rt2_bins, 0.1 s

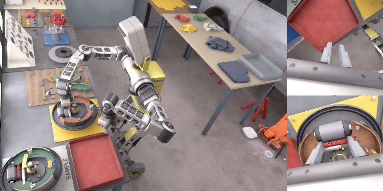R 500 45 99, 0 0 -100, 2 -100 0, 63. L 329 342 234, 0 0 -100, -76 -65 0, 19. Base. Camera 572 998 1165, -38 -62 -68, -91 36 18

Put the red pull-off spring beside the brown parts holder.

0 128 128 131 128 128 128 133 128 128 128 128 128 128 211 128 128 128
